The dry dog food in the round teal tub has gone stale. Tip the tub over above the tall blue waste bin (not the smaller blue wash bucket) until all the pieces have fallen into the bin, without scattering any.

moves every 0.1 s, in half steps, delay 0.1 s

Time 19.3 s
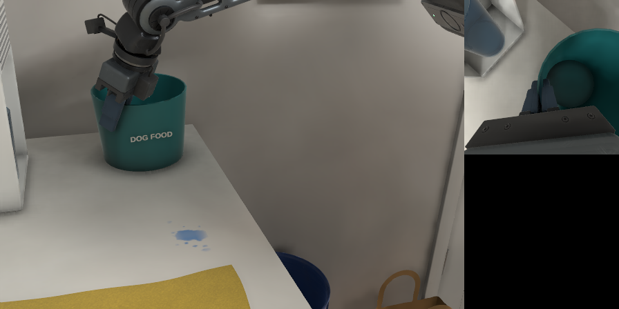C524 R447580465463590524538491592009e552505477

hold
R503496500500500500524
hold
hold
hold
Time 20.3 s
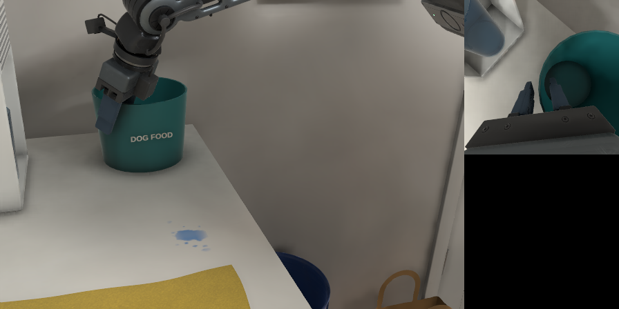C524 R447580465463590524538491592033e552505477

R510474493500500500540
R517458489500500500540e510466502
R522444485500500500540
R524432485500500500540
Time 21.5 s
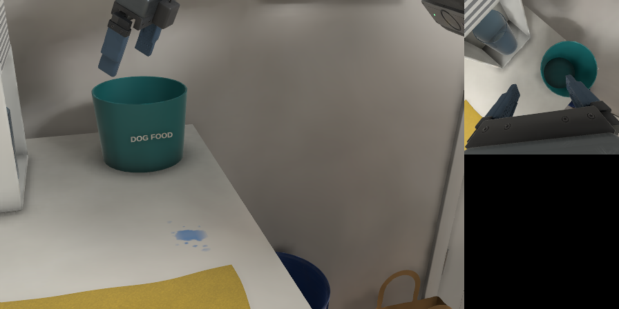C524 R457550458463590524538491592094e561485478

hold
hold
hold
hold
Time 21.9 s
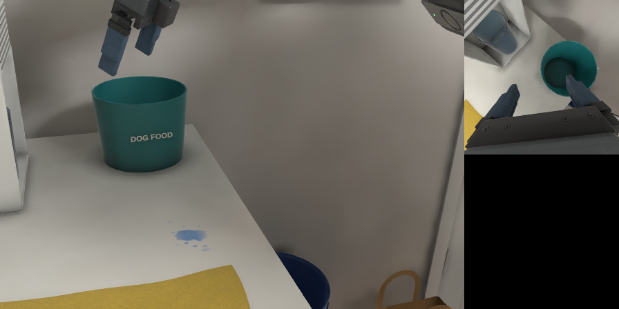C524 R457550458463590524538491592094e561485478

hold
hold
hold
hold
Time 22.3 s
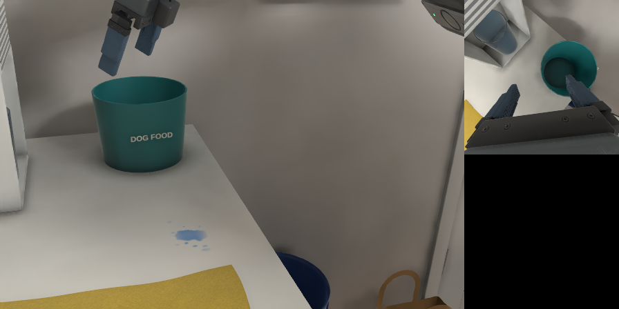C524 R457550458463590524538491592094e561485478

done
